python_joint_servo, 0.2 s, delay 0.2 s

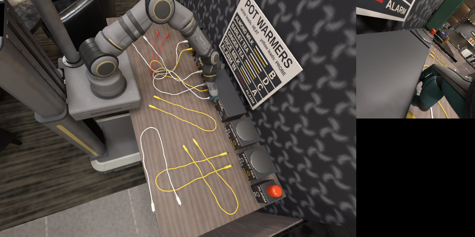R joints -15 51 -23 91 -30 42 118, 528 -128 845, 10 -1 -100, -6 -100 0, 2, tips 13 29 90, 15 49 93, 5 37 53. Torso joints 571. Base. Camera 108 -474 1591, 26 34 -90, 94 -31 16
arm.servo_j([-0.266, 0.881, -0.407, 1.595, -0.524, 0.735, 2.065])
arm.gripper.move(0.002)
arm.move_thumb(0.013, 0.029, 0.090)
arm.move_index(0.015, 0.049, 0.093)
arm.move_middle(0.005, 0.037, 0.053)
torso.move(0.571)
base.move(0.000, 0.000, 0.000)

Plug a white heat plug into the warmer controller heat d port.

arm.servo_j([-0.267, 0.884, -0.404, 1.590, -0.523, 0.737, 2.063])
arm.gripper.move(0.009)
arm.move_thumb(0.013, 0.023, 0.090)
arm.move_index(0.014, 0.056, 0.092)
arm.move_middle(0.005, 0.037, 0.054)
